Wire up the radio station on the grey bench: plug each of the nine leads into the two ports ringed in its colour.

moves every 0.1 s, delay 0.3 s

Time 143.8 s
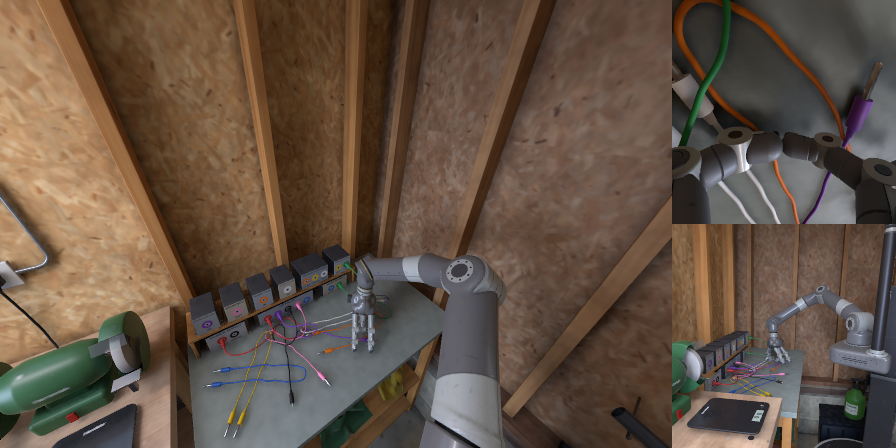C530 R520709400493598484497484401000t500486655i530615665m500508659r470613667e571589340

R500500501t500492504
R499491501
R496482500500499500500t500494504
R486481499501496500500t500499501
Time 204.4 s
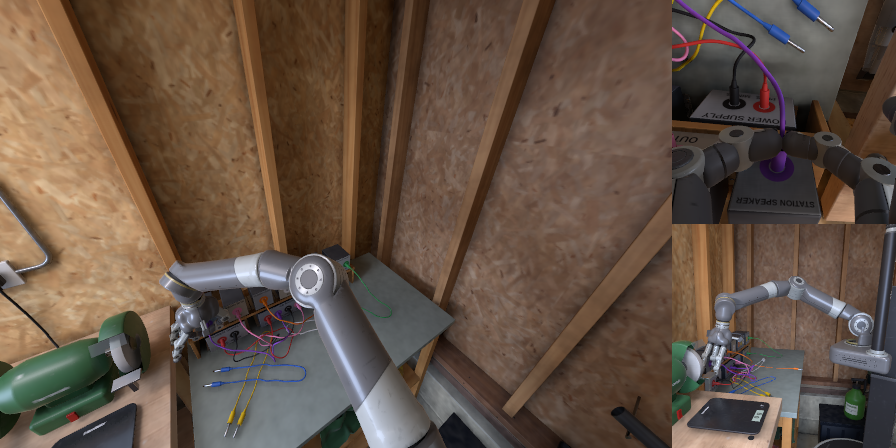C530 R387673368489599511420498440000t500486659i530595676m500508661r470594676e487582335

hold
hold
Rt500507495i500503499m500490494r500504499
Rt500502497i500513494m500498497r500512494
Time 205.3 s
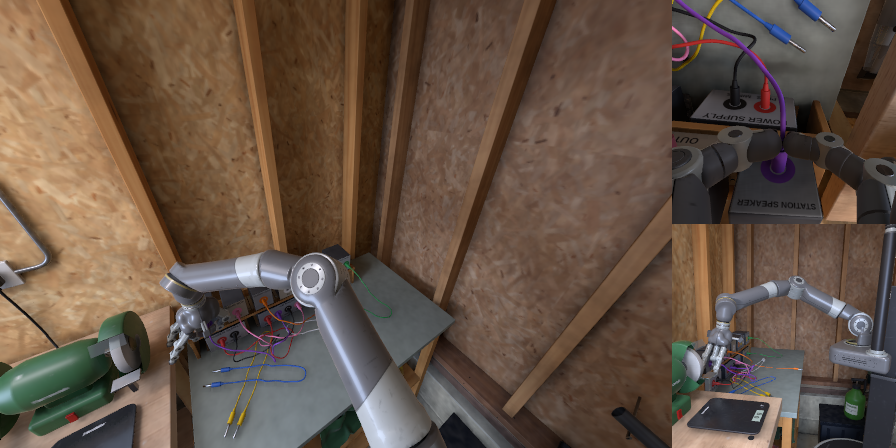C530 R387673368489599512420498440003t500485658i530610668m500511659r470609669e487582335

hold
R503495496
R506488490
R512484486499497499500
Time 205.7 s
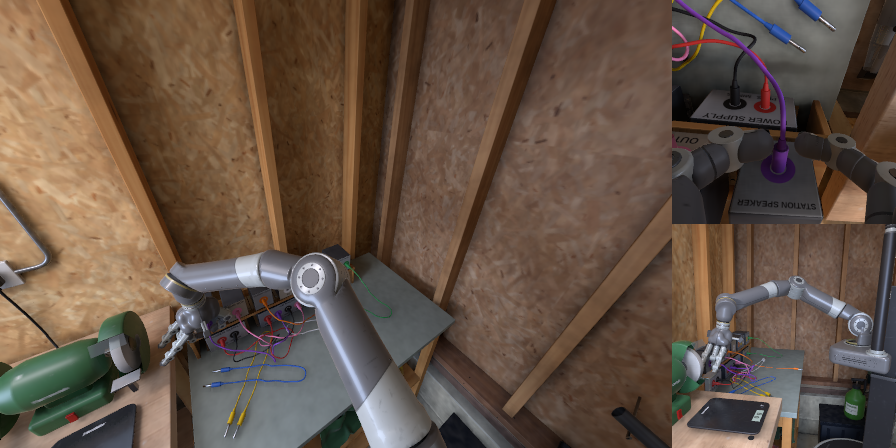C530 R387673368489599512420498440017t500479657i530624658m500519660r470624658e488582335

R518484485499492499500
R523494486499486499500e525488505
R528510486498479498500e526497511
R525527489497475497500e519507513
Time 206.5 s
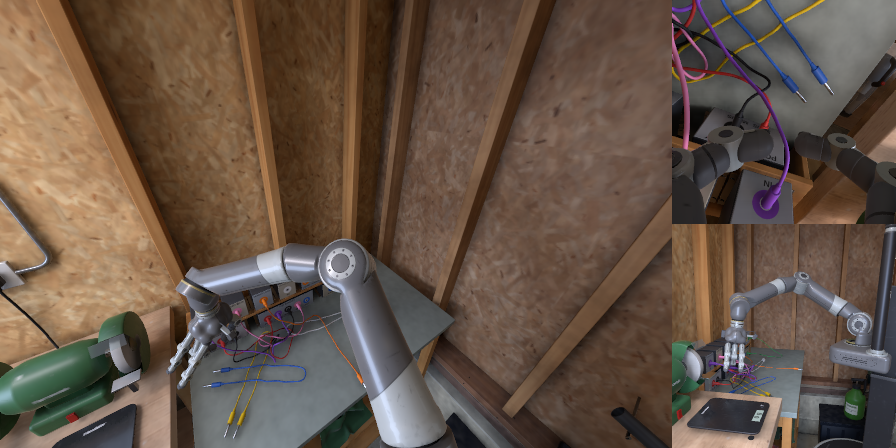C530 R401675358489599505447498415017t500479658i530625657m500519660r470624657e501575337

R502529499500485498500e494519507
R501518499500490499500e496511504
hold
hold
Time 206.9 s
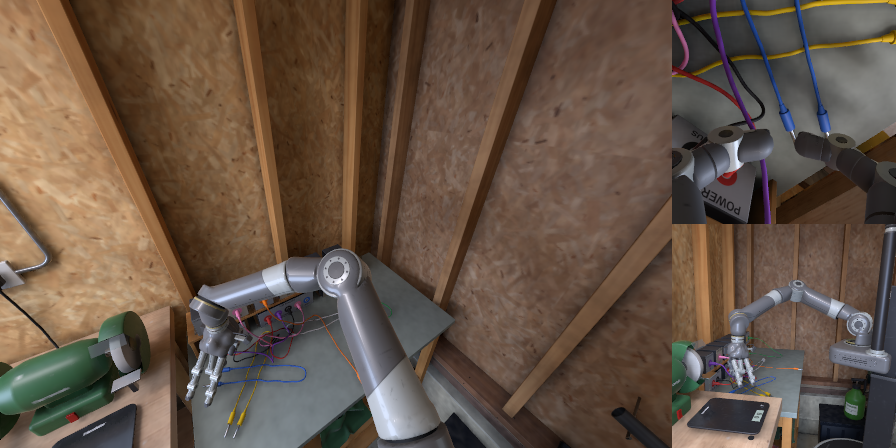C530 R404691357492600500476498403017t500479658i530625657m500519660r470624657e500586343

hold
R501500500
R500507500498500500500
R499518500495500501500
R498525499494500501500t500501501
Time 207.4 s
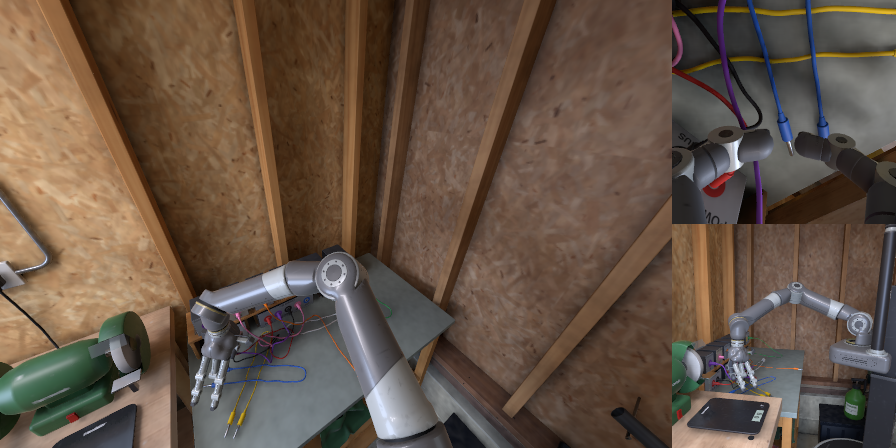C530 R404696356493600499484498401017t500479658i530625657m500519660r470624657e499589344

R499524499495500501500
R499519499497500500500
R500515500
R500511500
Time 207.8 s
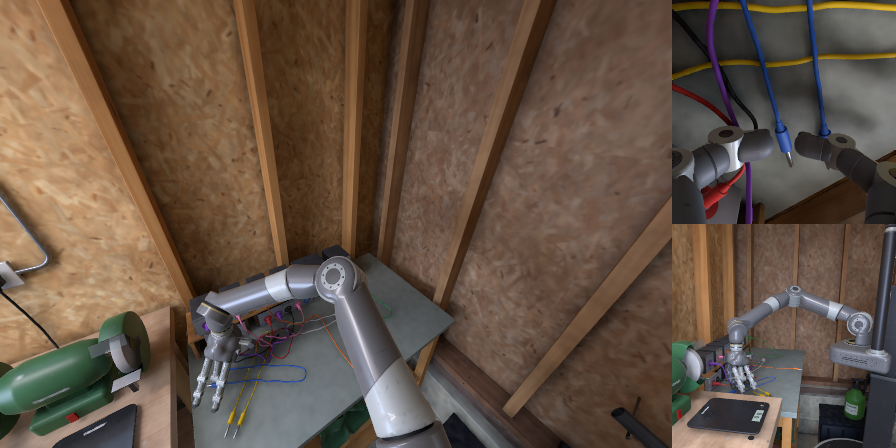C530 R404703356492599494484492402017t500479658i530625657m500519660r470624657e498595346

hold
Rt500499501
Rt500498501
Rt500504500m500495500
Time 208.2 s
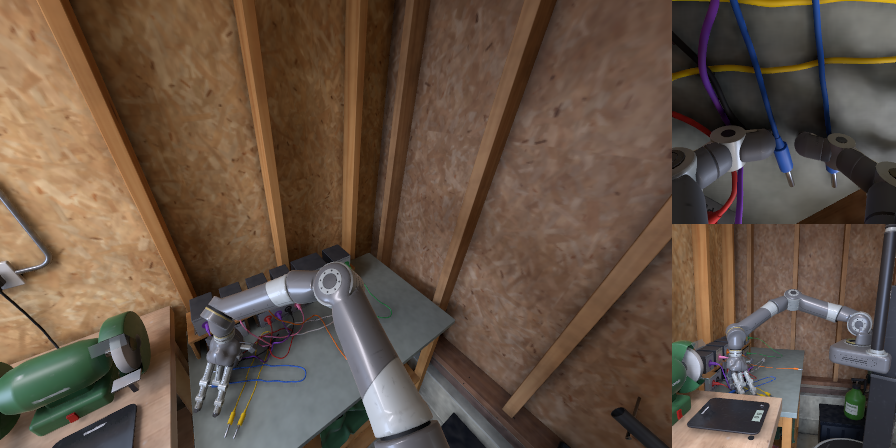C530 R403709356492599491485490402015t500481658i530625657m500519660r470624657e497599347

hold
Rt500504500m500495500
Rt500504501m500495500
Rt500503501m500495500
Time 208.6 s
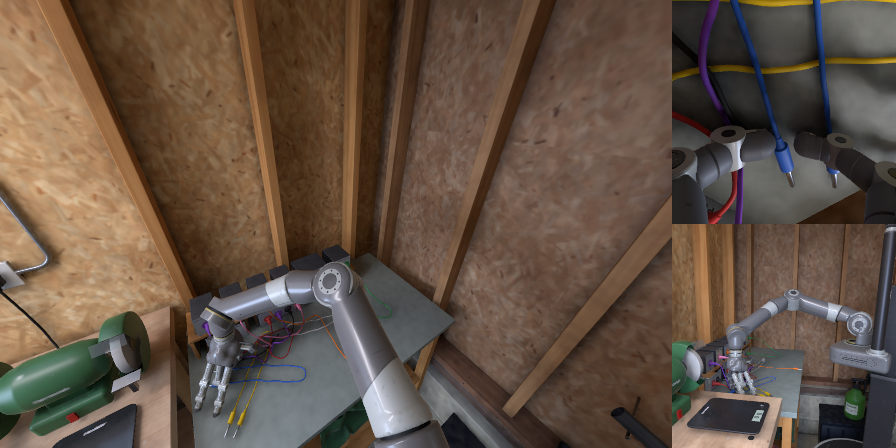C530 R403709356492599492485491402012t500482658i530625657m500517660r470624657e497599347

Rt500503501m500495500
Rt500501499i500499501m500495498r500499501
Rt500502499i500497503m500494497r500496503
Ri500496504r500495504
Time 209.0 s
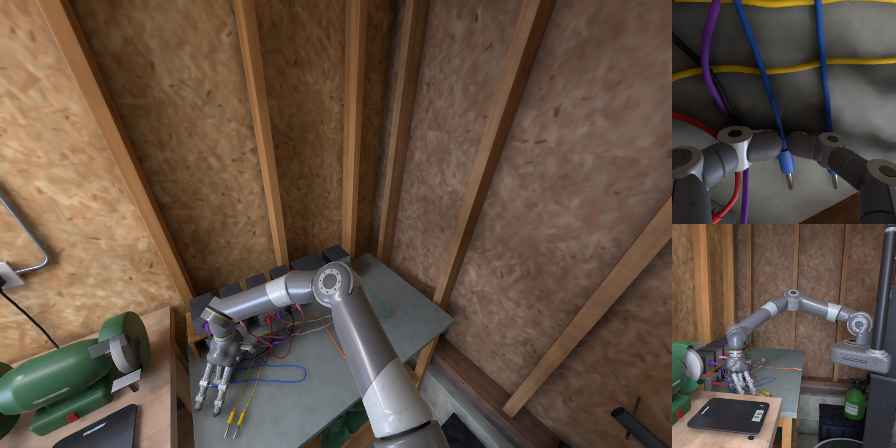C530 R403709356492599492485491402002t500486658i530625657m500512661r470624657e497599347

Rt500503499r500495504
R501497499i500497502m500494497r500495504
R501489499t500504498i500497502m500493496r500494505
R504482498499501500500i500497503m500492496r500494504e508491500
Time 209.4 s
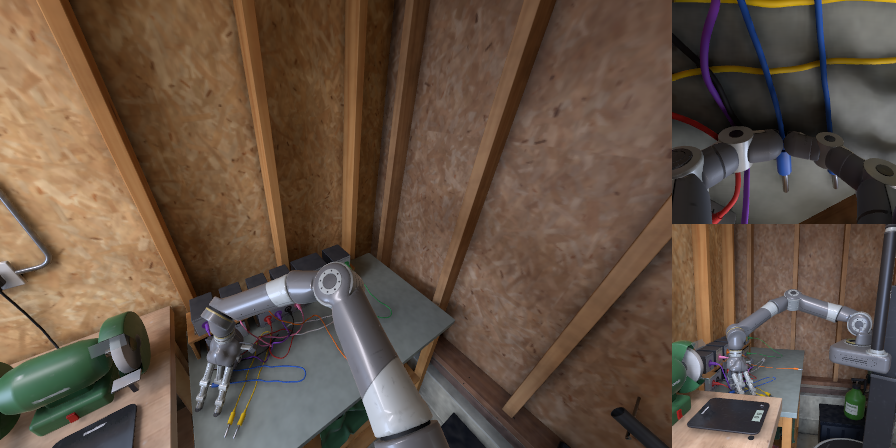C530 R403709356492599492485490402000t500487657i530622660m500510660r470620660e497599347

R509477496500502500500t500505497i500493505m500492495r500495504e513486500
R515477493500503500500
R520478491500504499500t500506497m500491495r500497502
R523480490500505499500i500495503m500490494r500497502
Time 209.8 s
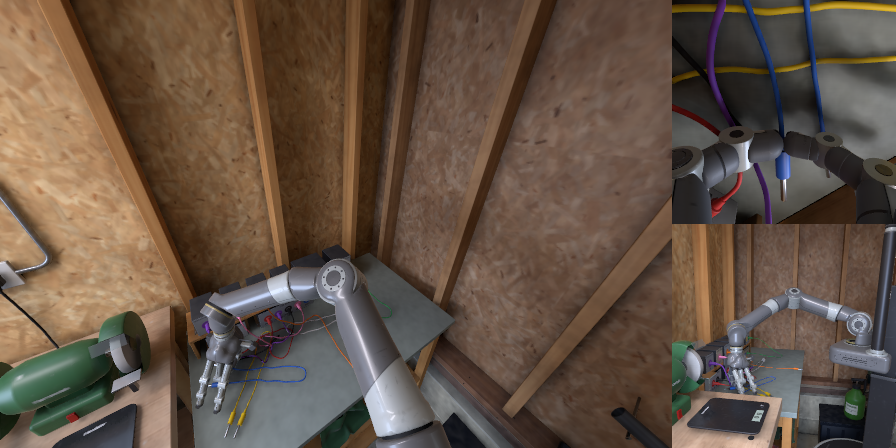C530 R405703355492599491483490402000t500487657i530618662m500509660r470614665e499596347

R523481489500505499500
R523481489500505499500t500507496i500495503m500488493r500496502
R523481489500505499500
R522482490500504499500t500508495i500496503m500487492r500496502
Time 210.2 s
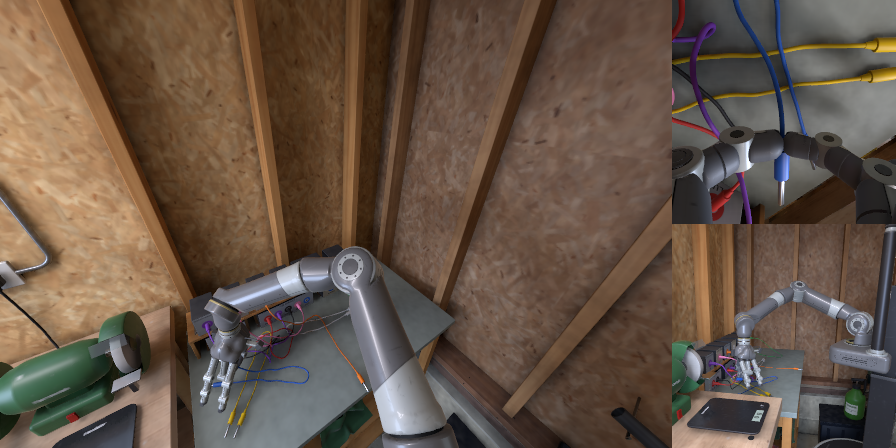C530 R412695352492599492478491403000t500487657i530612667m500509660r470611668e508587346

R519484491499504499500i500496502m500486492r500497502
R514489494499503499500
Rt500510495i500497502m500485491r500497502
Rt500510494i500497502m500484490r500496502
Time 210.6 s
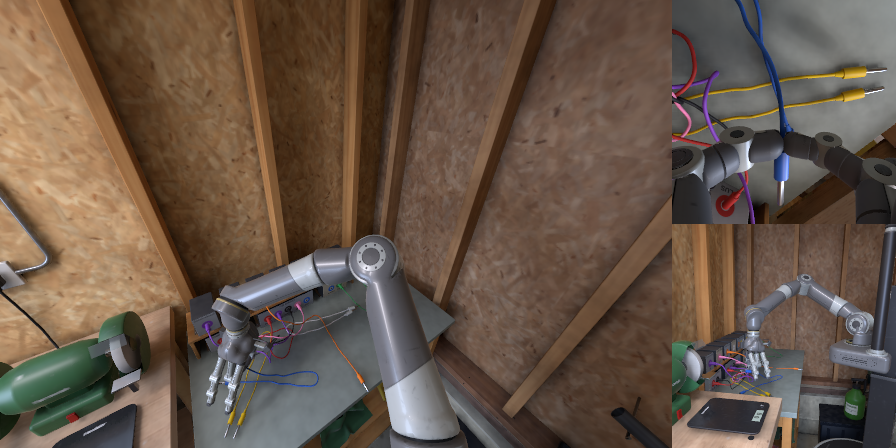C530 R423686347492599494470492405000t500487657i530607670m500509660r470606670e517576342

hold
Rt500511494i500496502m500482489r500496502
R508498496500502499500e506499499
R520496490500505499500t500512493i500496502m500481488r500496502
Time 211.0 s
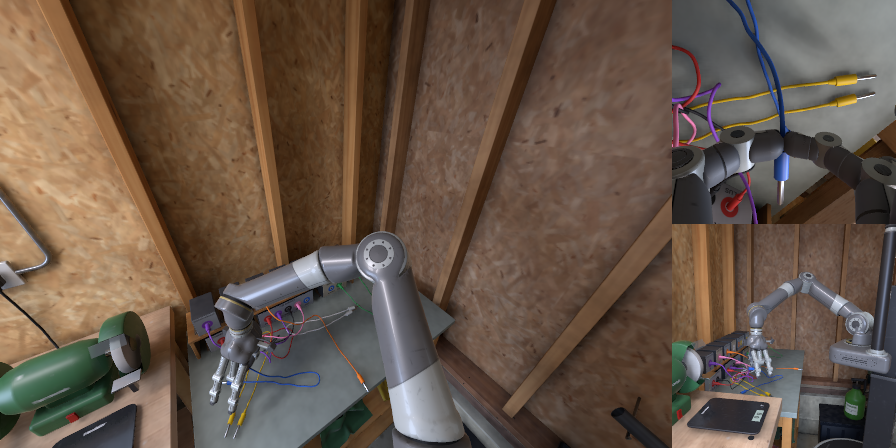C530 R426684345492599493468491406000t500487658i530603672m500509660r470603672e520573341

R532493491500508499500t500513492m500480486
R542490499501510498500i500496502m500479486r500496502
R545489510500511498500
R543489521500511498500t500512493i500497501m500481488r500497502e534488489
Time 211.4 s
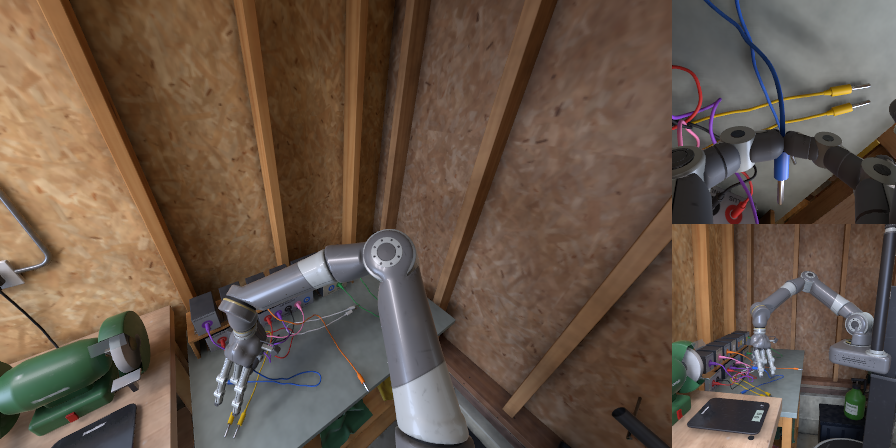C530 R432682343493600494463492407000t500488658i530599674m500509661r470599674e524571340

R539491529500511498500t500513492m500480486
R536493533500511498500m500479486
R534494536500512497500r500499500
R532494537500512497500
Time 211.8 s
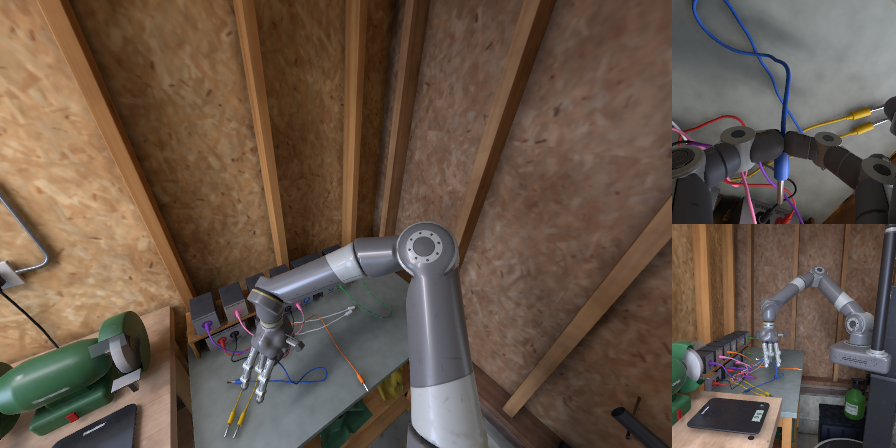C530 R451678349495600496448494415000t500488658i530595676m500509661r470596676e538564334

R530496539500511498500
R529497541500511498500e511506502
R529499541500511497500e508508505
R527501542500511497500
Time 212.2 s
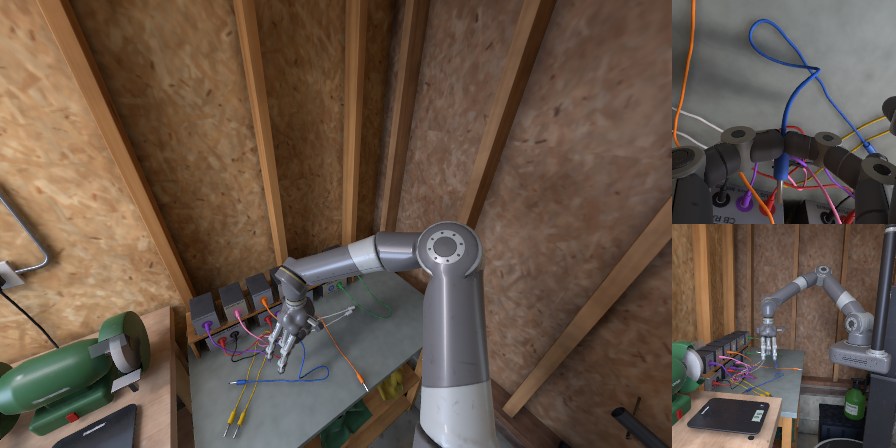C530 R466675365497600496433495426000t500488658i530595676m500509661r470594676e548562331

R526503542500511498500
R526504542500510498500
R526506542501507498500
R524509542501504499500
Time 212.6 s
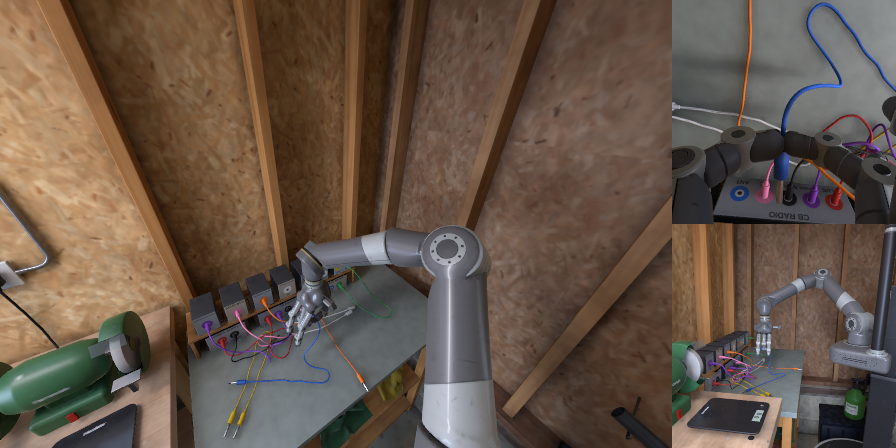C530 R479675384500600496421497439000t500488658i530595676m500509661r470594676e551565333

R523513541e503523515
R523518540
R522523538
R519528535
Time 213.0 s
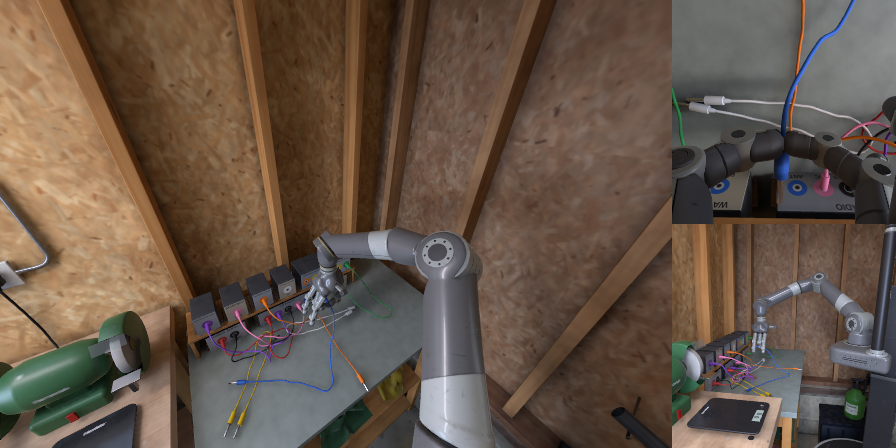C530 R490678403501600495415498447000t500488658i530595676m500509661r470594676e552571337

R516533529
R513537523
R507532518
R499521515
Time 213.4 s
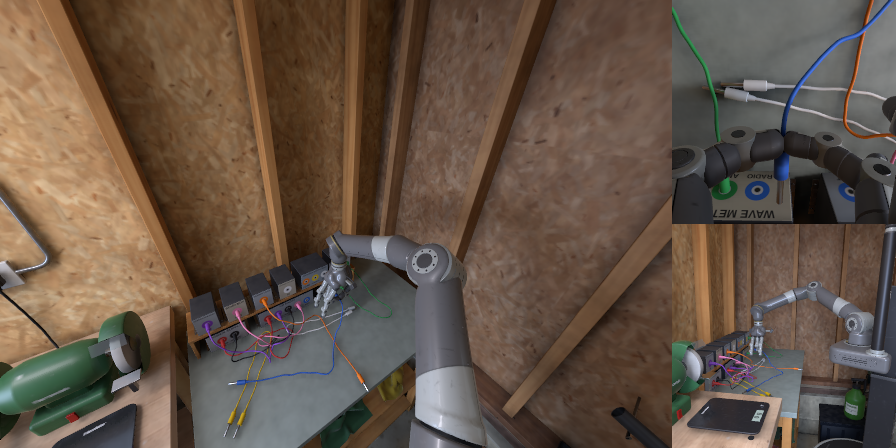C530 R499690419501600495415498447000t500488658i530595676m500509661r470594676e551584345

R496510510
R497503504
hold
hold
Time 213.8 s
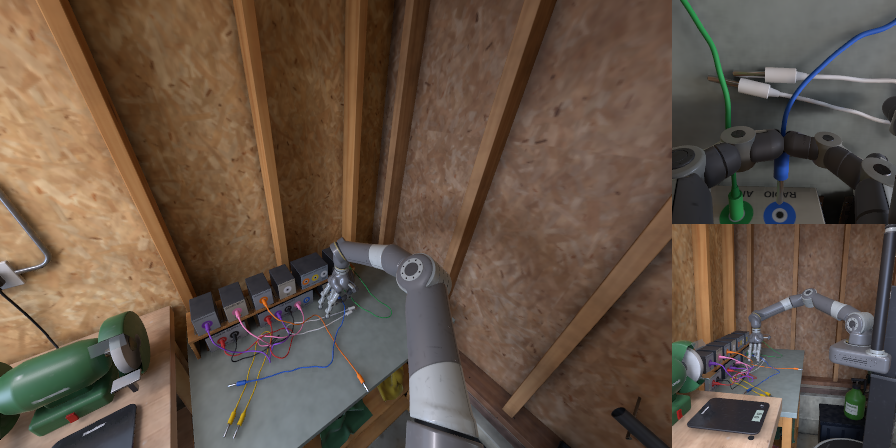C530 R502702427501600495416498447000t500488658i530595676m500509661r470594676e548596350

hold
R496500505
R493500510e493511504
R493502510500499500500e494511503
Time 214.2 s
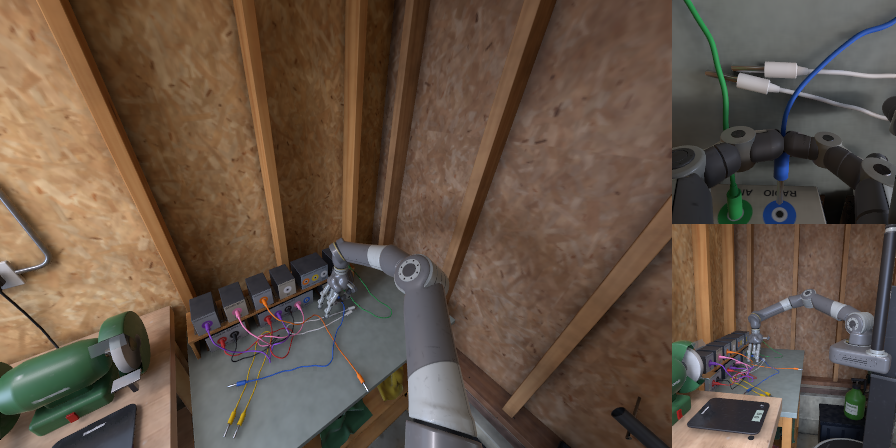C530 R501702427501600496416498447000t500488658i530595676m500509661r470594676e547597351

R496503507
R497502505501500500500
R497502504502500501500
R498501503503499502500
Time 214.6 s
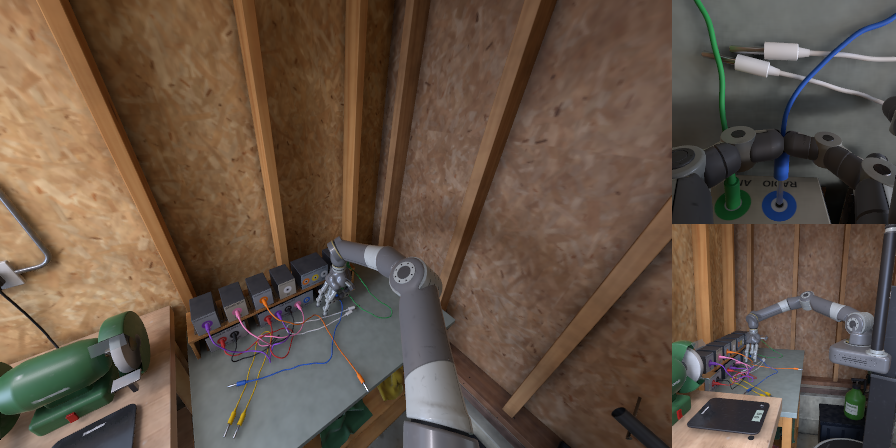C530 R499702431501600496416498446000t500488658i530595676m500509661r470594676e545600352

R500498502503499502500
R500497501504499503500
R499497501504499503500
R499495501504499503500
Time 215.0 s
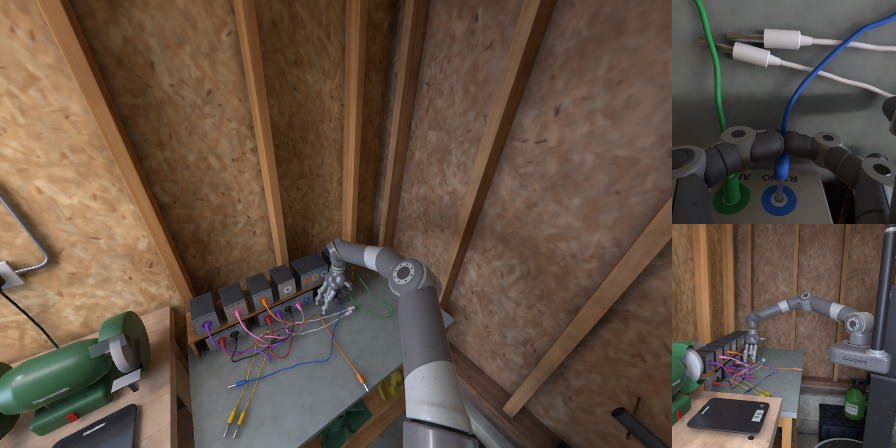C530 R498703433499600499416499446000t500488658i530595676m500509661r470594676e544601353

R499495501504499503500
R500495501504499503500
R500495501504499503500
R499496500503499502500
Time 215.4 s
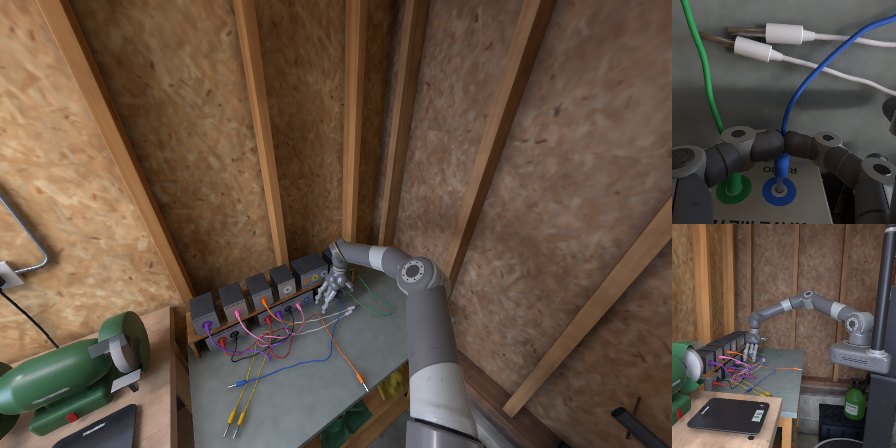C530 R497702433495600505417499445000t500488658i530595676m500509661r470594676e549598351

hold
hold
R497499504502498502500
R495498507503496503500
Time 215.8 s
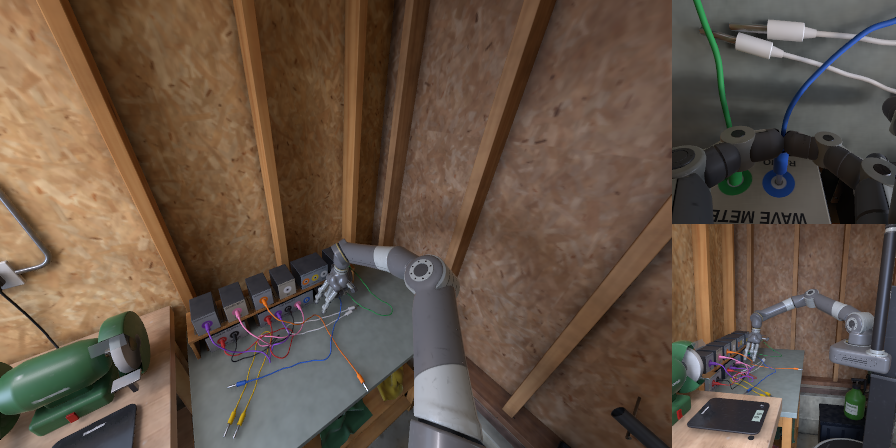C530 R497700433492599509418499443000t500488659i530595676m500509661r470594676e553596350

R494498509503497502500
R494498508502498501500
R493497510
R492497512
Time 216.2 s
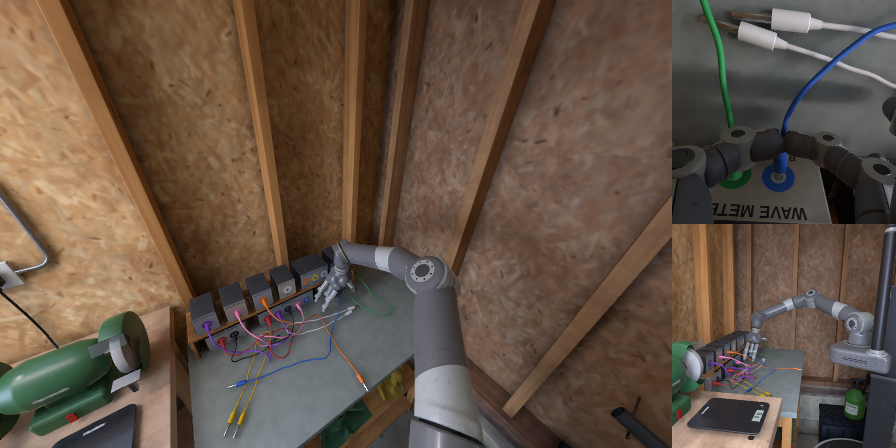C530 R496700435490599511419498441000t500488659i530595676m500509661r470594676e553597350

R491497513
R492497511t500515490m500478485
hold
hold
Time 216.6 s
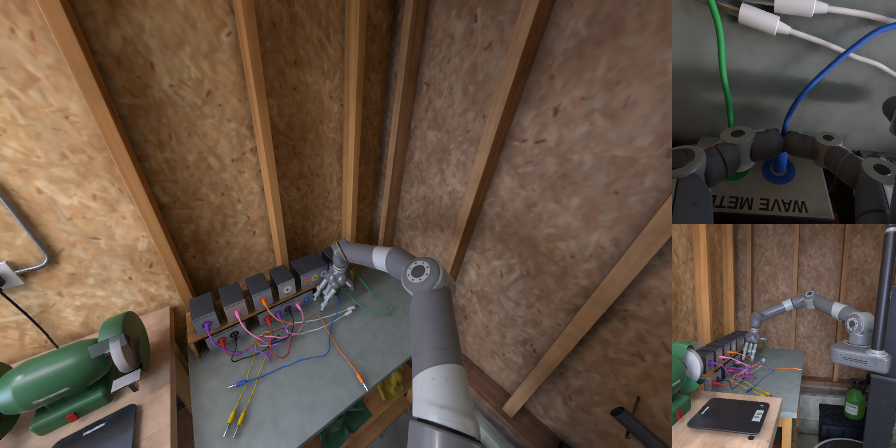C530 R495700437489599511420498440000t500487659i530595676m500509661r470594676e552598351

R496497506
R497498504
R498498502
R499499501
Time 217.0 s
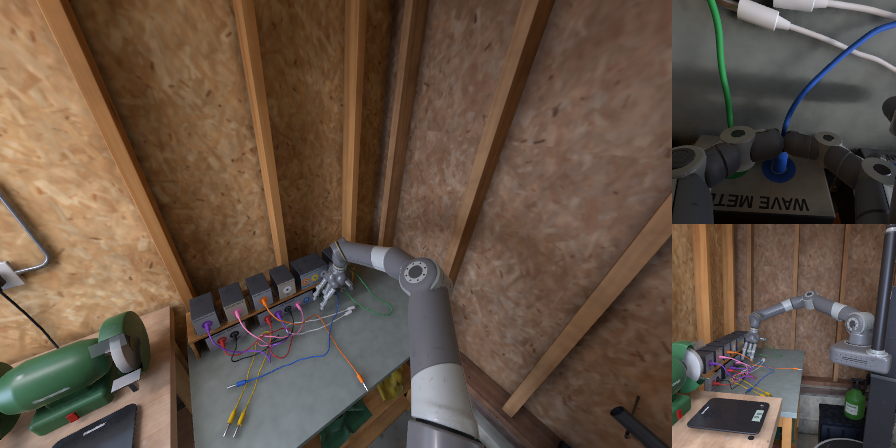C530 R494700438489599511420498440000t500488659i530595676m500509661r470594676e550599352

hold
hold
Rt500513491i500503499m500480487r500503499
R498499502500500500500t500505495i500513493m500492493r500514493
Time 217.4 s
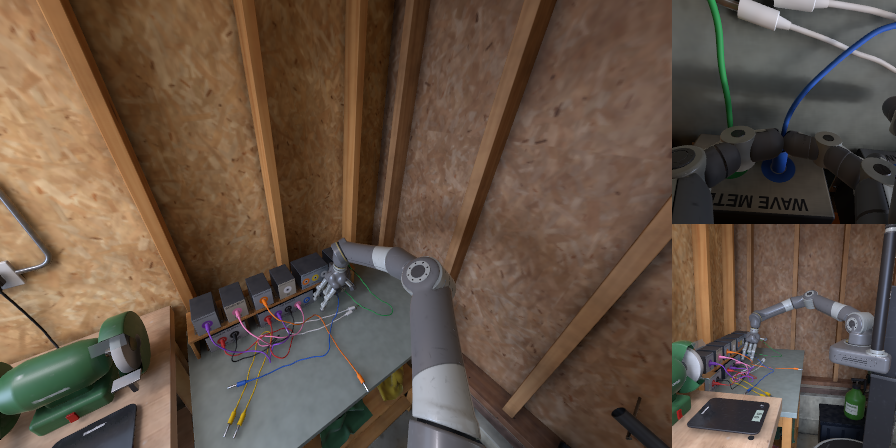C530 R495700437489599512420498440000t500487659i530595676m500509661r470594676e551598351

Rt500495498i500521488m500505498r500521487
Rt500492499i500526483m500510499r500524484
Rt500491499m500511500r500517487
Rt500492500i500511491m500507501r500512491
Rt500493500
Ri500501499
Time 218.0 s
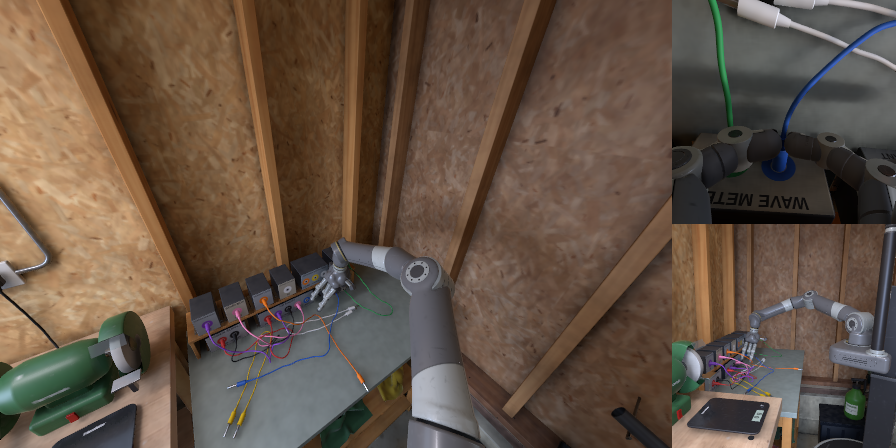C530 R494700438489599512420498440002t500486658i530610668m500511659r470609668e551598351

R503496495i500503498
R507487488
R507477479500495500500t500502501i500502498
R501470471499488500500t500503501e518475485
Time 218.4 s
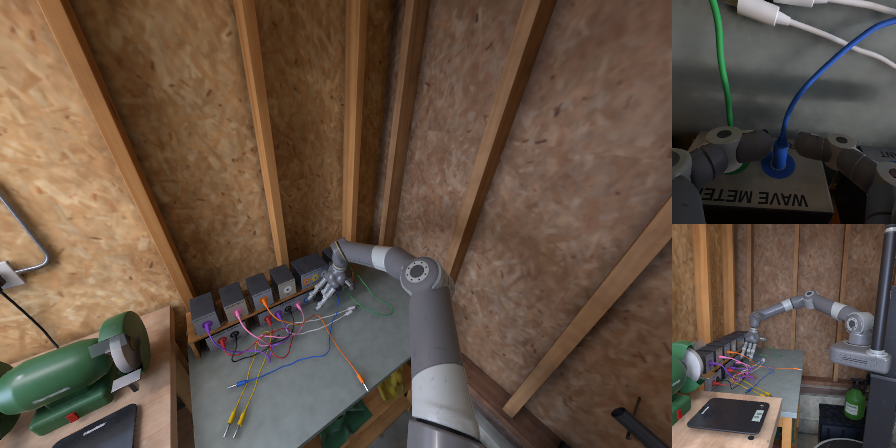C530 R494700438489599512420499440019t500477657i530623659m500519660r470625657e551598351

R492470464498483499500e514475485
R486474459498479499500t500502500e509475485
R482478456498478498500e506477486
R479483454498478498500e504481488
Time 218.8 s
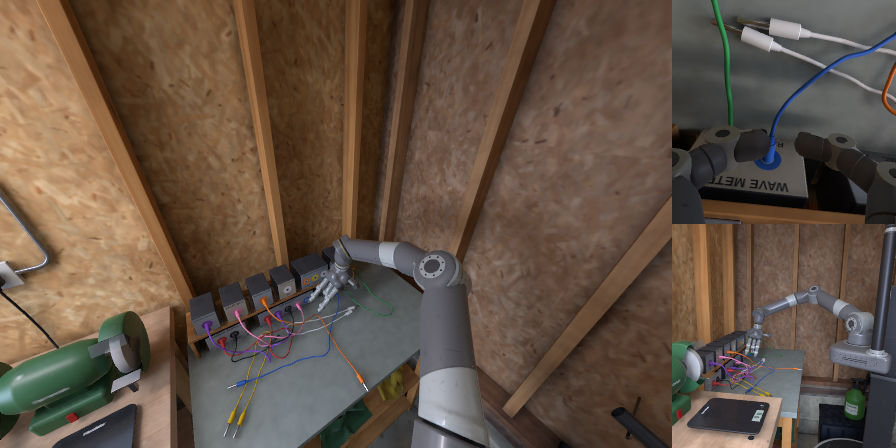C530 R496691429488599511426499433019t500477658i530625656m500519660r470625657e558589346

R477487454498478499500
R475490453498478499500
R474492453499479498500
R473494454499479498500
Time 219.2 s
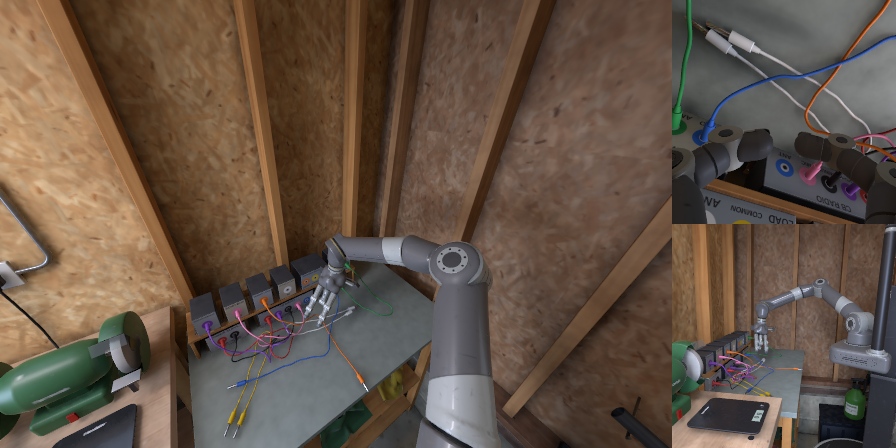C530 R490682412488599507447499415017t500479658i530625656m500519660r470625657e561578339

R472496455498478498500e492494498
R471498456499478499500e491497501
R471500456499479499500e487497502
R469501457499480498500e482497503
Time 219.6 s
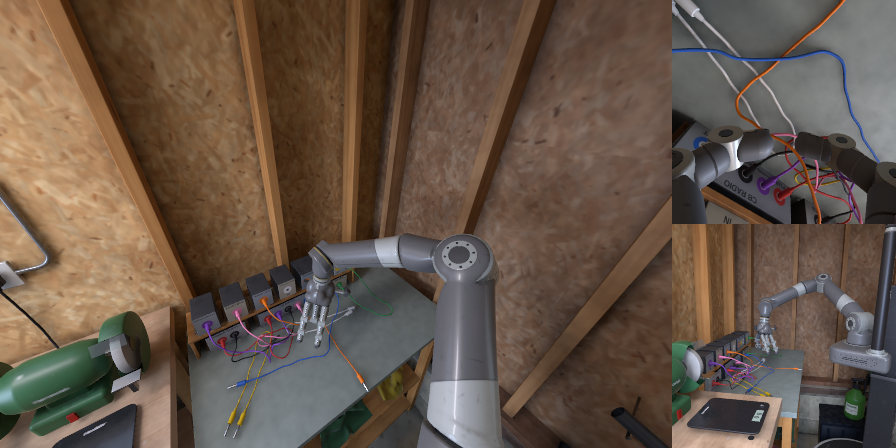C530 R477677389490599502482500402017t500479658i530625656m500519660r470625657e559571335

R467504459499482499500e479499505
R466506460500485499500e476500506
R465507462500490499500e473502508
R463510464
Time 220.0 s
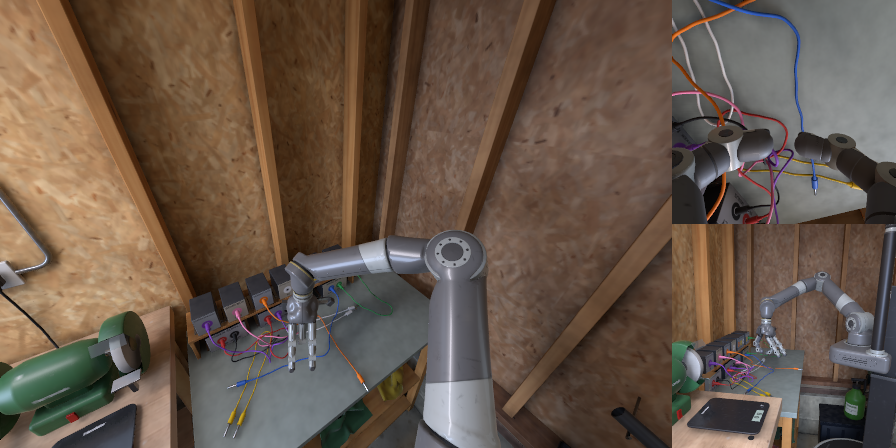C530 R464677369492600498516499401017t500479658i530625656m500519660r470625657e553569336

R460514469
R458518475
R457521485
R458524495500499501500e461525513
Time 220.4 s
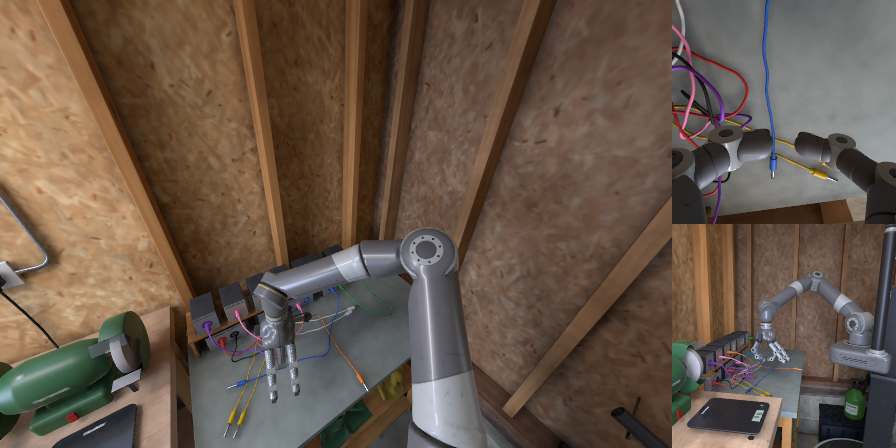C530 R448680352494600497531499405017t500479658i530625656m500519660r470625657e540570339

R464524503
R474520509
R485512509
hold
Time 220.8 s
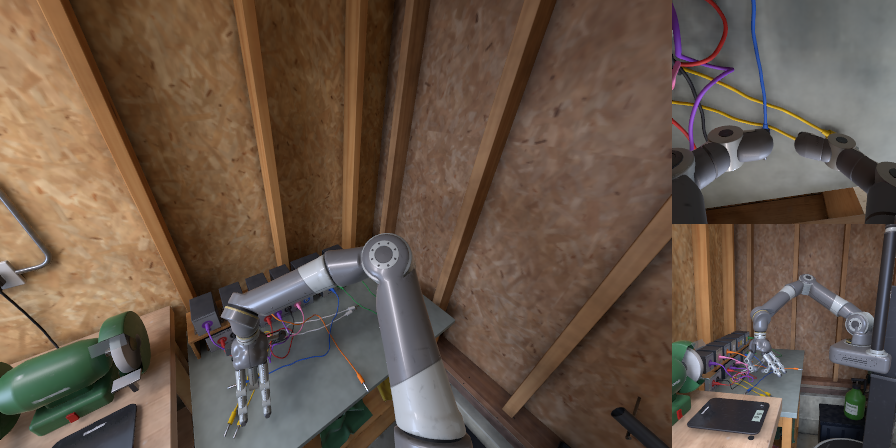C530 R431688345495600497531498405017t500479658i530625656m500519660r470625657e521578344

R500500502
hold
hold
hold
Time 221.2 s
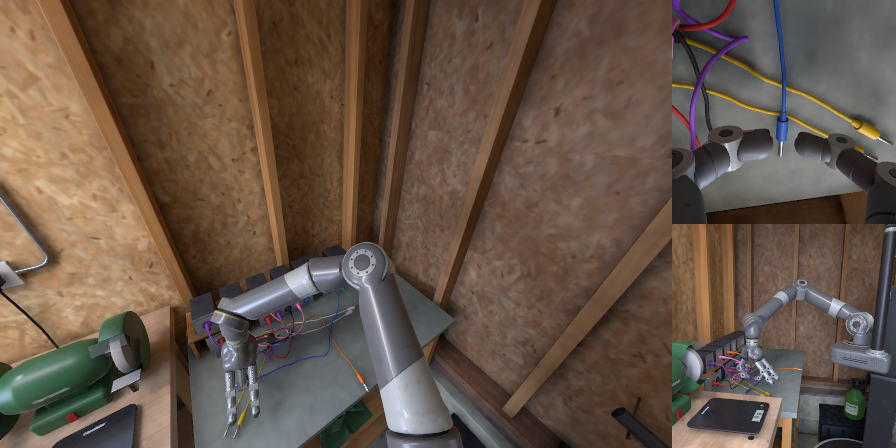C530 R421696347494600496531498405017t500479658i530625657m500519660r470625657e514584346

R500499500
R500498500
hold
hold
hold
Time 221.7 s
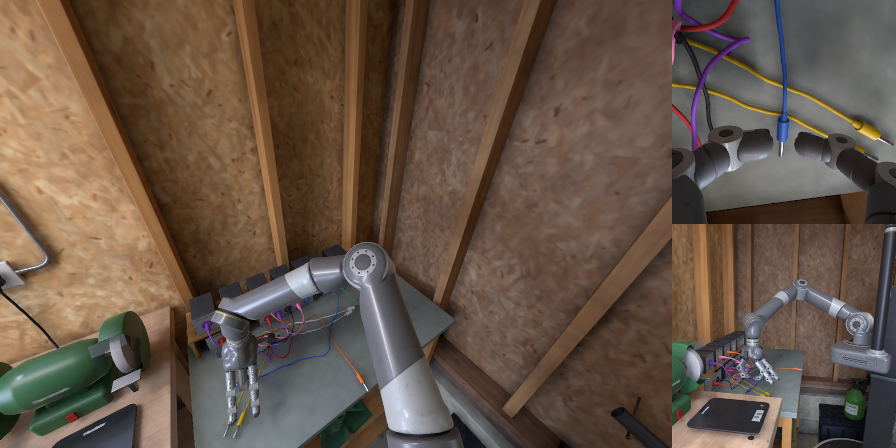C530 R421696348494600497531499405017t500479658i530625657m500519660r470625657e514584346

R504513500500501500500
R507525500499502500500
R506527500
R504522500
